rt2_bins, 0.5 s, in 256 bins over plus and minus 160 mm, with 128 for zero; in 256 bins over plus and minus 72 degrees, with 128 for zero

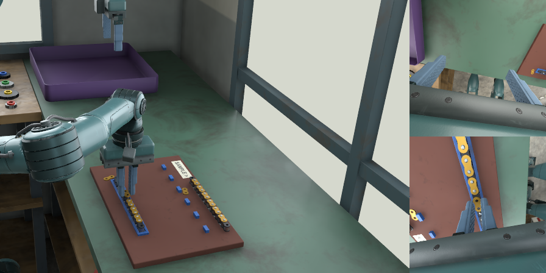R 430 -221 49, -1 0 -100, -100 1 1, 13. L 507 202 267, 0 0 -100, 0 -100 0, 110. Base. Camera 127 -1281 727, 38 82 -44, 92 -39 7

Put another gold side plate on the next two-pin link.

0 128 128 123 128 128 128 255 128 128 128 128 128 128 0 128 128 128
